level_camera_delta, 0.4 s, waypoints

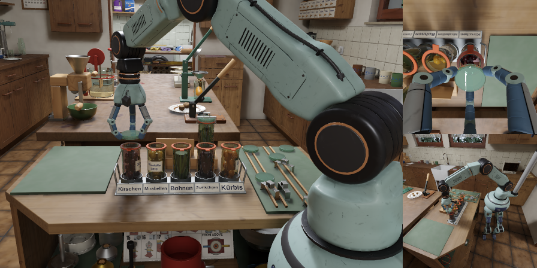R -197 306 950, 0 100 0, -91 0 42, 54, tips 0 -34 146, 30 18 146, -31 18 147. Base. Camera 465, 1 30 95, 100 -3 0

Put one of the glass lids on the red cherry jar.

R502519480500500500485t500509497i485493495m515493496 B500500500
